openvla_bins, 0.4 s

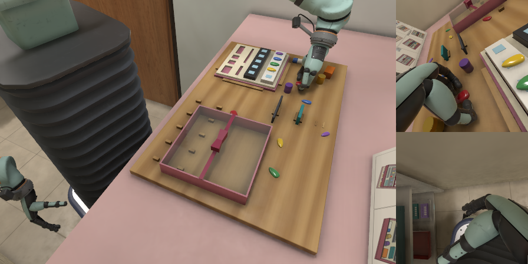R -410 250 738, 89 33 31, -42 85 33, 81, tips 13 -10 103, 18 89 104, 3 90 105. L 286 -134 710, -16 62 77, 23 -73 64, 15, tips 14 -20 90, 14 -59 91, 5 -37 62. Base. Camera 1255, -2 -67 -74

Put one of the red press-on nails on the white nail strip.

128 128 128 128 128 128 255 128 128 128 128 128 128 128 128 128 128 128 128 128 128 128 26 128 124 128 128 131 128 128 128 128 128 128 128
